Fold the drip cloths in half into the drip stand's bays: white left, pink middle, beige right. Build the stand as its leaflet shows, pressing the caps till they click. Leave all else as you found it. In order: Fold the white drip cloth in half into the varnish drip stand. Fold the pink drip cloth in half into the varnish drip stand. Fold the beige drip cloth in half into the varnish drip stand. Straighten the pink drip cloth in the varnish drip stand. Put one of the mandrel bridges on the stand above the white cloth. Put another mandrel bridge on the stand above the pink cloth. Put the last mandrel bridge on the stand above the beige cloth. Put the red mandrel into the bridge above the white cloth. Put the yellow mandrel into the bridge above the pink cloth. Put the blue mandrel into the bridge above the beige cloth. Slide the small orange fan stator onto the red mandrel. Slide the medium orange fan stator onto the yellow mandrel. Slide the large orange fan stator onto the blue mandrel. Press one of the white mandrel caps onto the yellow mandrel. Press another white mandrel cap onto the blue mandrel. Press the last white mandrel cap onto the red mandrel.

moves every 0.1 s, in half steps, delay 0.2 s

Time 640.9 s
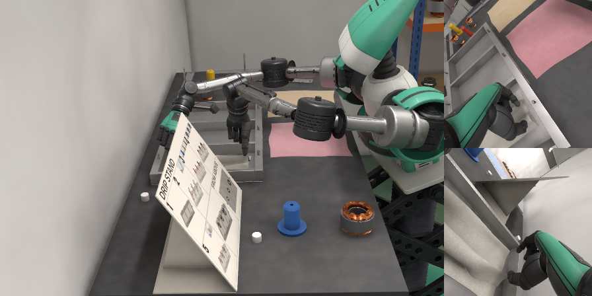C527 R443695621465590476497473404027t515518624i515576626m506544574r490541566l478539559e532659696 L502695621498593463494462407019t515477624i515429625m507456574r490460566l479461560e544636547

L500500500
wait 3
R502500500
R501502498 L502502500
R501504498500502498500 L501504498
R501506496 L500506494
R500506494 L500508492
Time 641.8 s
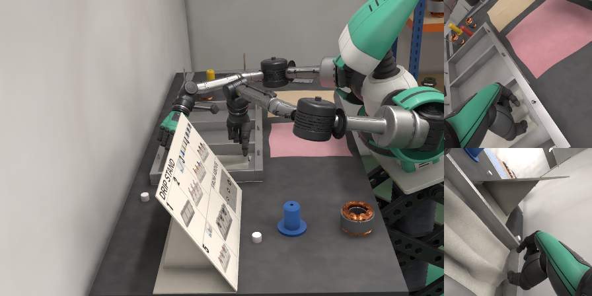C527 R444696621465590476496473404027t515518624i515576626m506544574r490541566l478539559e532659696 L503695620498593463494463407019t515477624i515429625m507456574r490460566l479461560e544636546

R500506494 L500508492
R500506494 L500508492
R500506494 L500508492e502496493
R500506494e500496498 L500508494
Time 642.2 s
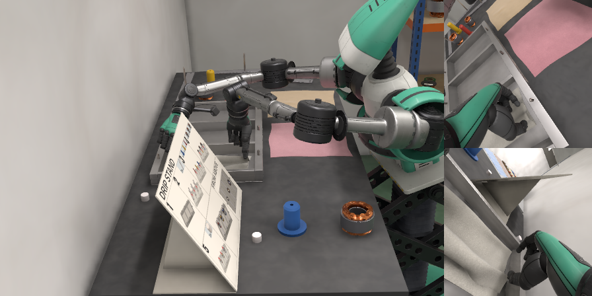C527 R444697620465591476496473404027t515518624i515576626m506544574r490541566l478539559e532659695 L502697619498593463494463407019t515477624i515429625m507456574r490460566l479461560e544637545

R501508496 L500506494
R499508496 L500508494
R501508496 L500510494
R501508496 L500508494
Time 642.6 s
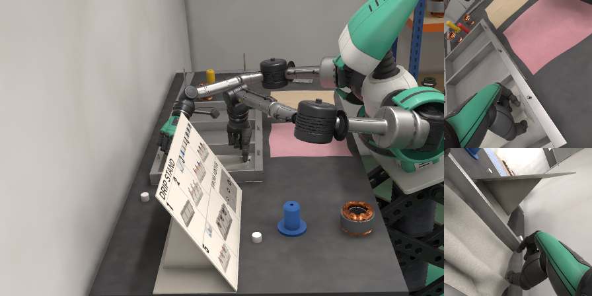C527 R443699618465591476496473404027t515518624i515576626m506544574r490541566l478539559e531659694 L502699617498593463494463407019t515477624i515429625m507456574r490460566l479461560e545637544

R501510496 L501508496
R499508496 L499508496
R500506498 L500506498
L500504498
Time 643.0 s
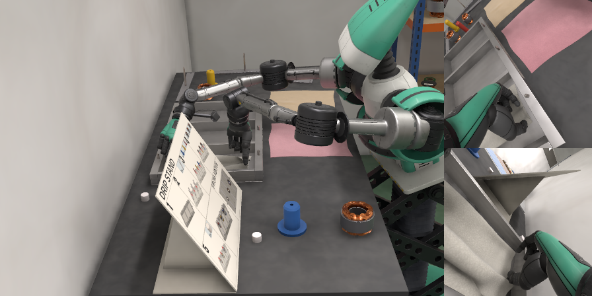C527 R443701618465591476496473404027t515518624i515576626m506544574r490541566l478539559e531660694 L502701616498593463494463407019t515477624i515429625m507456574r490460566l479461560e545638543

hold
R502500500
hold
hold
R500498500
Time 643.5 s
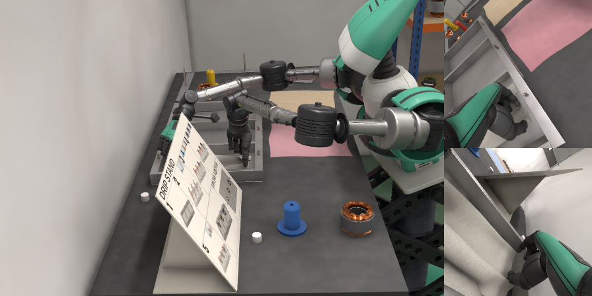C527 R443702617465591476496473404027t515518624i515576626m506544574r490541566l478539559e531661694 L502702616498593463494462407019t515477624i515429625m507456574r490460566l479461560e545638543

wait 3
R502498500
hold
hold
R500498500
hold
hold
R500500502 L500500502
R501500504 L501500506
R500500508 L502500508
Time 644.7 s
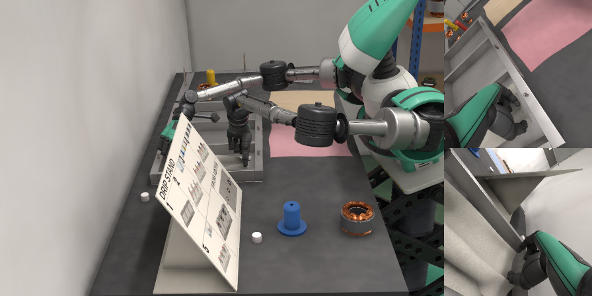C527 R443701617465591476496473404027t515518624i515576626m506544574r490541566l478539559e531661694 L502702616498593463494463407019t515477624i515429625m507456574r490460566l479461560e545638543

R501500510 L502500510
R499500511 L503500512
R501500510 L503500512
R501500510 L503500512
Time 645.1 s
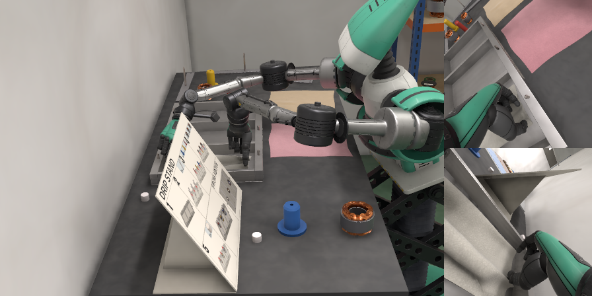C527 R443702619465591476496473404027t515518624i515576626m506544574r490541566l478539559e532661694 L502702618498593463494462407019t515477624i515429625m507456574r490460566l479461560e544638544

R501500510 L501500512
R501500510498502500500 L501498510
R501500510 L502498510
R502500510500500500500 L503500512
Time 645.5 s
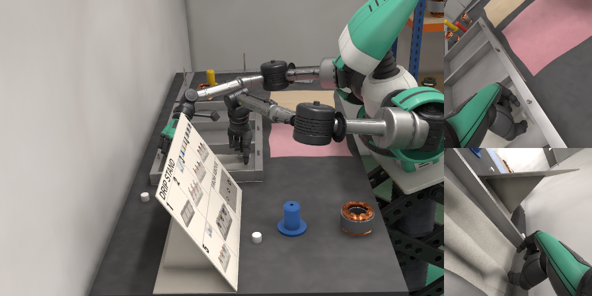C527 R443702621465590476495473404027t515518624i515576626m506544574r490541566l478539559e532661696 L503702620498593463494462407019t515477624i515429625m507456574r490460566l479461560e544639547

R502498508 L501500512
R500498508 L501500510
R501498510 L501498510
R502500508 L502498510
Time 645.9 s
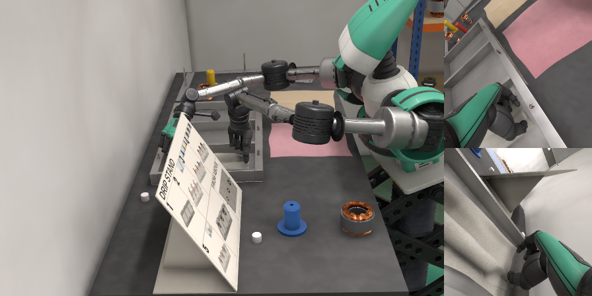C527 R444702623465590476495472404027t515518624i515576626m506544574r490541566l478539559e533661697 L503702623498593463494462407019t515477624i515429625m507456574r490460566l479461560e544639548

R501500506
L500500502
hold
hold
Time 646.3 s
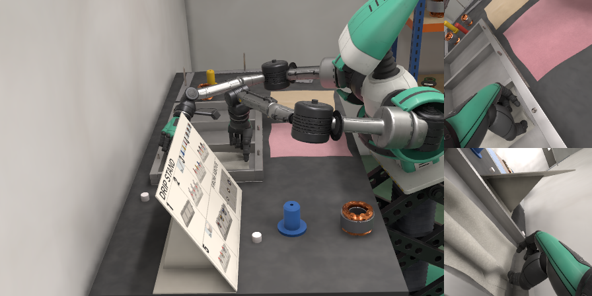C527 R443702625465590476495472404027t515518624i515576626m506544574r490541566l478539559e533662698 L503702624498593463494462408019t515477624i515429625m507456574r490460566l479461560e543639550

hold
R501490498 L500490500
R501478496 L501478498
R501466496 L501466496e505478497
R500458494 L501460496
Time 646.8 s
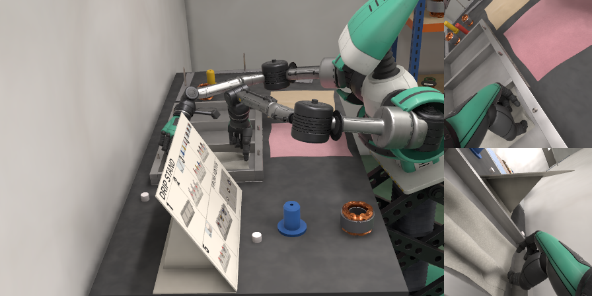C527 R443700624465590476495472404027t515518624i515576626m506544574r490541566l478539559e533661698 L503700624498593463494462407019t515477624i515429625m507456574r490460566l479461560e544638549

R501458496505500503500e498470500 L501458496506500500500
R503464497511500503500t500501500i500499500 L501462498515500500500
R506468500516500504500t501506499i501494499m500500499 L503468497520500499500
R511472501517500504500t500502500i500497500m500499500 L504472499522500498500
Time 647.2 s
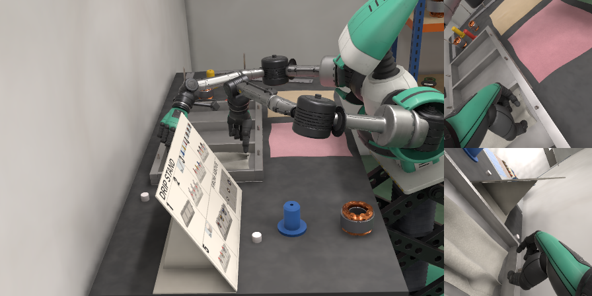C527 R443693624464591478495475403027t515518624i515576626m506544574r490541566l478539559e533657698 L503693624498594466494466406019t515477624i515429625m507456574r490460566l479461560e544635548

R512474505517502504500t500503500i500497500 L506474500524500498500
R514476507518500506500t500507499i500493499m500500498r500500498l500500498 L507478502524500498500
R517480510518500506500t500500501i500499500m500501500r500499500l501500500 L509482504524500498500
R519484512517500504500t500504499i500495499m500500499r500500499l501500499 L510484506524500498500
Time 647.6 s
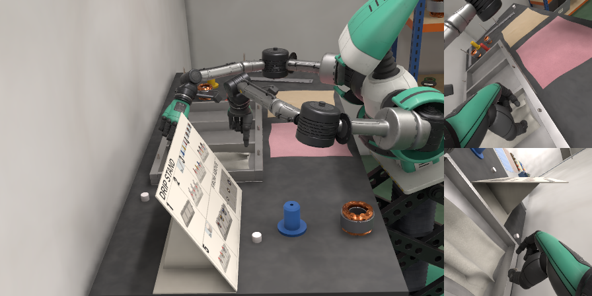C527 R445687625461591490495487401021t515522624i515572625m506543574r490541566l478539559e533651698 L504687624499598482494482402019t515477624i515429625m507456574r490460566l479461560e546636540

R517490510515500502500t500497501i500503501m500500501r500500501l500500501 L508490506520500499500
R512496507511500501500m500500501r500500501l500500501 L505494505514500498500
R507498504
R503500503502500501500t500499500
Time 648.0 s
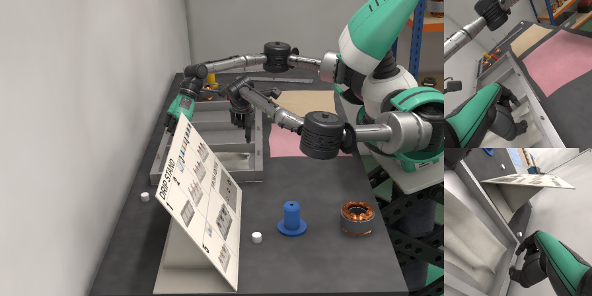C527 R449684628458591501496499400019t515523624i516570626m506543574r490540565l479539559e535646701 L506684626500600499494499400019t515477624i515429625m507456574r490460566l479461560e547641533

hold
hold
hold
B498499500
B492494500
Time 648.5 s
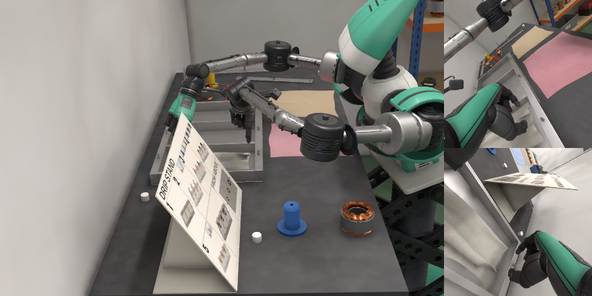C527 R449684628457590502496500400020t515522624i516571626m506543574r490540566l479539560e535646702 L506684626500600500494500400019t515477624i515429625m507456574r490460566l479461560e547641533

B483488500
B474482500
L508496506 B466477500
B460473500
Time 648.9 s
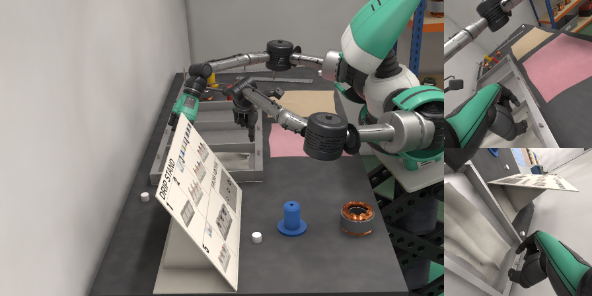C527 R455685633458590502496501400020t515522624i516571626m506543574r490540566l479539560e541646707 L511684631500600500494500400019t515477624i515429625m507456574r490460566l479461560e553641538

B456471500
R502498500 B453469500
R502498500 B452468499
B453468499
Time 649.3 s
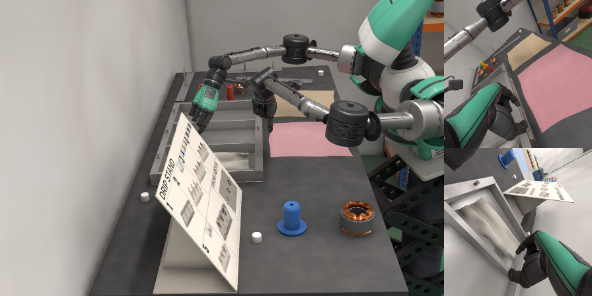C527 R472684648457590502496500400020t515522624i516571626m506543574r490540566l479539560e557646722 L528684647500600500494500400019t515477624i515429625m507456574r490460566l479461560e569641553

B456470500
B461473500
B468478500
B476484500
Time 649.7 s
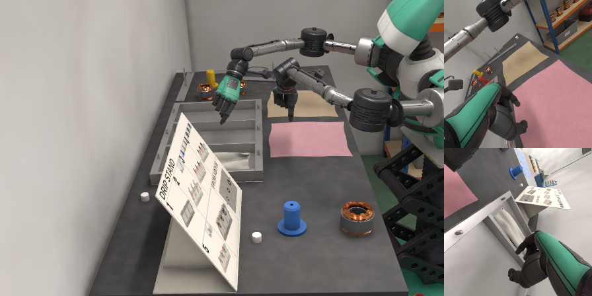C527 R489684665457590502496500400020t515522624i516571626m506543574r490540566l479539560e574646738 L546684663500600499494499400019t515477624i515429625m507456574r490460566l479461560e586641569

B484490500
hold
hold
hold
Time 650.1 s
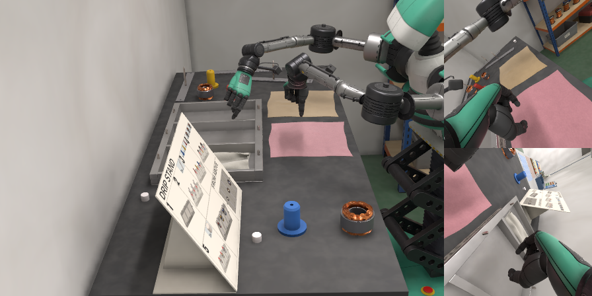C527 R496684670457590502496500400020t515522624i516571626m506543574r490540566l479539560e581646743 L552684669500600499494499400019t515477624i515429625m507456574r490460566l479461560e593641575

hold
hold
hold
hold
